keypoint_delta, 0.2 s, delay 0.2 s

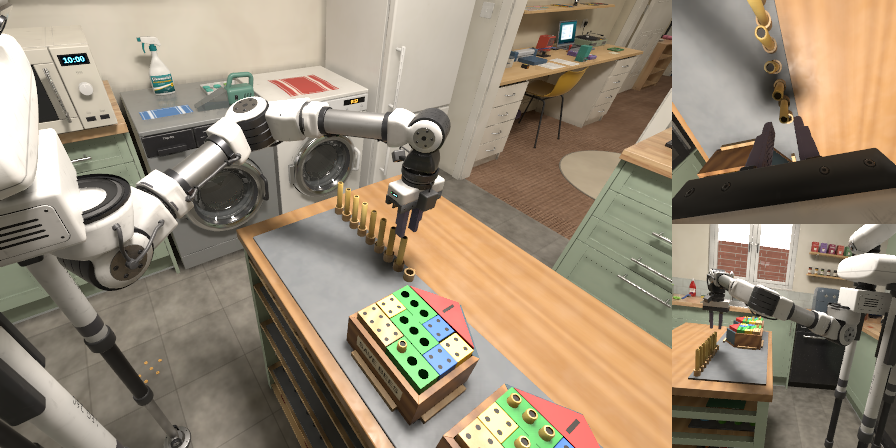R 172 470 570, 0 100 0, 84 1 54, 27. Base. Camera 606, 2 63 78, 100 -4 0

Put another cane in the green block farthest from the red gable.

R500525501500501501500500501 B500500500
